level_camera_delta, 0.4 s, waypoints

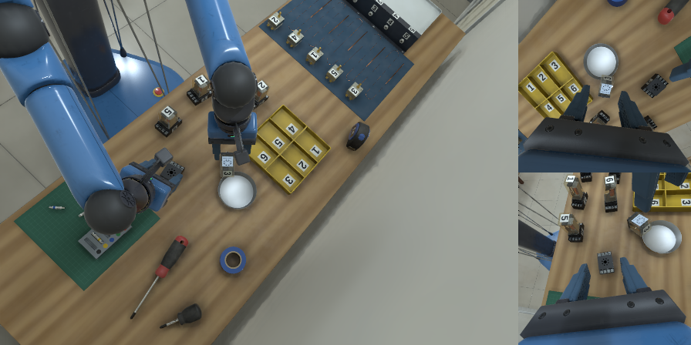R -49 740 234, 28 79 55, 89 0 -46, 55. L 96 712 285, 13 98 -15, -99 12 -2, 53. Camera 847, 21 93 32, 98 -22 0

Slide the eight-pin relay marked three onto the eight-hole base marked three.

R503556508 L501558498
